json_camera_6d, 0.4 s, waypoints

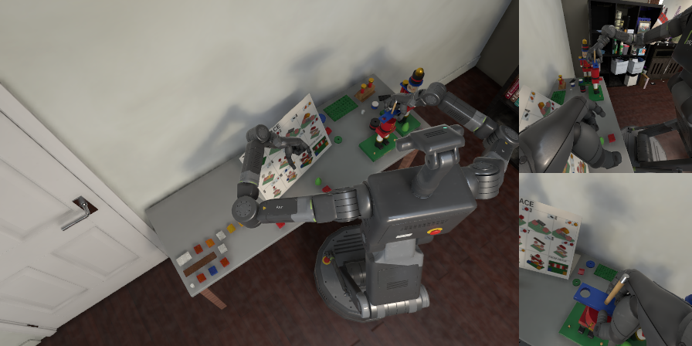R 574 -254 1676, -18 62 76, -56 -70 44, 17, tips 17 24 107, 18 68 108, 6 45 63, -10 43 56, -22 42 51. L 170 -51 1546, 46 77 45, -77 59 -23, 48, tips 15 -4 125, 15 -90 126, 7 -44 74, -10 -40 66, -21 -39 59. Base. Camera 1684, -8 -45 -89
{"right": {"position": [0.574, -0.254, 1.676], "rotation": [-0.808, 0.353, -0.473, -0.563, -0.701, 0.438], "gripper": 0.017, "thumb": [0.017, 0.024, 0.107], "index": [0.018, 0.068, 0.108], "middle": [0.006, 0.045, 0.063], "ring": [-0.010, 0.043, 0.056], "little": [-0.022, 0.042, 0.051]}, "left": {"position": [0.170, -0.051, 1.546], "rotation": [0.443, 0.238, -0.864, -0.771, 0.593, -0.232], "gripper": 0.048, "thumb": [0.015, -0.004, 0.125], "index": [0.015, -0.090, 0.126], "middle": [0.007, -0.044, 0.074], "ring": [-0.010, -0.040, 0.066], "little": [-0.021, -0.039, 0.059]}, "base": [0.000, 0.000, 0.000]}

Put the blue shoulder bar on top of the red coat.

{"right": {"position": [0.576, -0.241, 1.701], "rotation": [-0.808, 0.354, -0.472, -0.563, -0.702, 0.436], "gripper": 0.002, "thumb": [0.017, 0.026, 0.106], "index": [0.018, 0.065, 0.107], "middle": [0.006, 0.045, 0.063], "ring": [-0.010, 0.043, 0.055], "little": [-0.021, 0.041, 0.051]}, "left": {"position": [0.170, -0.051, 1.546], "rotation": [0.443, 0.238, -0.864, -0.771, 0.593, -0.231], "gripper": 0.047, "thumb": [0.015, -0.004, 0.125], "index": [0.015, -0.090, 0.126], "middle": [0.007, -0.044, 0.074], "ring": [-0.010, -0.040, 0.066], "little": [-0.021, -0.039, 0.059]}, "base": [0.000, 0.000, 0.000]}
